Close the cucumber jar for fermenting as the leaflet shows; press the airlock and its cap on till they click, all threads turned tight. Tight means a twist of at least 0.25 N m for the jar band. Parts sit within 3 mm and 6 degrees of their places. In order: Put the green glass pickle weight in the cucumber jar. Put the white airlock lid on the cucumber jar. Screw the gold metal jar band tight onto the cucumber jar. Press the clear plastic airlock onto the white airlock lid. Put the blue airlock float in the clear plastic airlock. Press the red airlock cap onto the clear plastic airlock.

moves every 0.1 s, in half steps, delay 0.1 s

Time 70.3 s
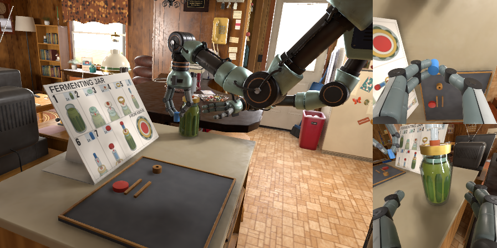C518 R532574523407524470469500595115t500433645i512565647m488565647e648539494 L496559469499600501589501455012t500515645i512486646m488485647e556526421

L505434595495506504500
L511430593496510505500
L519428586498512503500
L526426583500514500500
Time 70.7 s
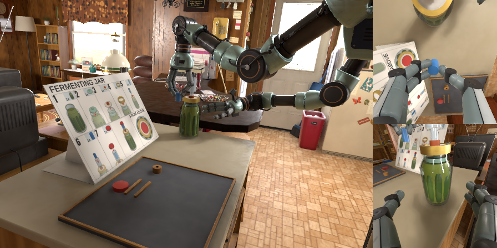C518 R532574523407523470469500595115t500433645i512565647m488565647e648539494 L497545490496600497587502451012t500515645i512486646m488485647e554511440

L530428574501514498500
L531436562502514497500
L527450547504512495500
L524464532504508495500
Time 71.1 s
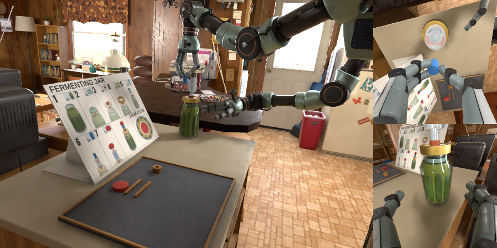C518 R532574523407523470469500595115t500433645i512565647m488565647e648539494 L503530507497600498581501442012t500515645i512486646m488485647e554496451

L515478516502506497500
L508484509504504498500
hold
hold
